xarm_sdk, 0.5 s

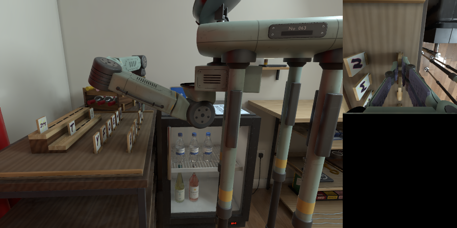R 559 -228 953, 0 0 -100, -96 -29 0, 7. Base. Camera 143 730 1200, 24 -94 -26, -97 -25 0
arm.set_servo_cartesian([559.2, -228.0, 953.3, 179.8, 0.0, -73.3])
arm.set_gripper_position(50)
base.move(0.0, 0.0, 0.0)

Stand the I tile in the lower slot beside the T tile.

arm.set_servo_cartesian([570.4, -209.1, 993.1, 179.8, -0.1, -73.3])
arm.set_gripper_position(1)
base.move(-0.2, -0.1, 0.0)
